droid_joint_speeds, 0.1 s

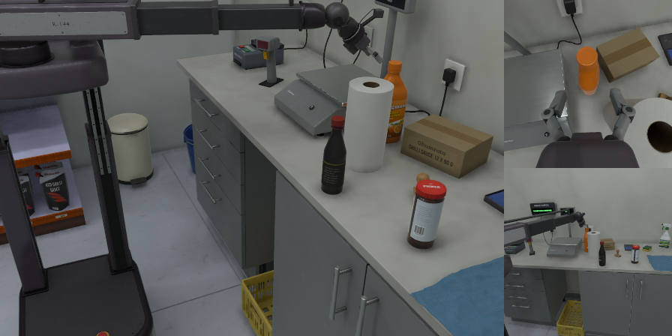R joints -72 198 214 14 -45 161, 343 986 293, 6 72 -69, 100 -8 -1, 62. Torso joints 886. Camera 1602 94 781, -80 31 -51, 36 93 0

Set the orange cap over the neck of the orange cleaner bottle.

done
